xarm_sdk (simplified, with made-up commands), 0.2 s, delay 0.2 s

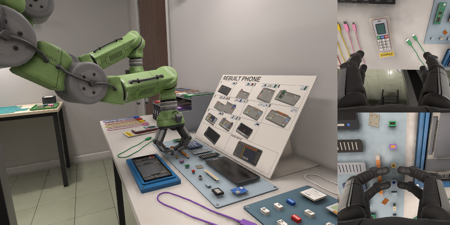R 469 -26 18, 0 -17 -98, -100 -1 0, 14, tips 18 -15 131, 18 15 131, -18 15 131, -18 -15 131. L 432 290 173, 0 0 -100, 0 -100 0, 126, tips 18 74 147, 18 -74 147, -18 -74 147, -18 74 147. Base. Camera 207 -693 303, 34 92 -19, 93 -36 -5
right.set_servo_cartesian([469.0, -26.2, 17.7, 180.0, -10.0, -89.4])
right.set_gripper_position(96)
right.move_thumb(18.4, -15.1, 130.7)
right.move_index(18.4, 15.1, 130.7)
right.move_middle(-18.4, 15.0, 130.6)
right.move_ring(-18.4, -15.0, 130.7)
left.set_servo_cartesian([431.7, 289.7, 172.7, -180.0, 0.0, 0.0])
left.set_gripper_position(850)
left.move_thumb(18.4, 74.0, 146.6)
left.move_index(18.4, -74.1, 146.5)
left.move_middle(-18.4, -74.1, 146.5)
left.move_ring(-18.4, 74.1, 146.5)
base.move(0.0, 0.0, 0.0)

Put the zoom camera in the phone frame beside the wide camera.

right.set_servo_cartesian([468.7, -26.4, 15.0, 180.0, -10.1, -89.5])
right.set_gripper_position(89)
right.move_thumb(18.4, -13.6, 130.7)
right.move_index(18.4, 13.6, 130.7)
right.move_middle(-18.4, 13.4, 130.7)
right.move_ring(-18.4, -13.5, 130.7)
left.set_servo_cartesian([431.7, 289.7, 172.8, -180.0, 0.0, 0.0])
base.move(0.1, 0.0, 0.0)
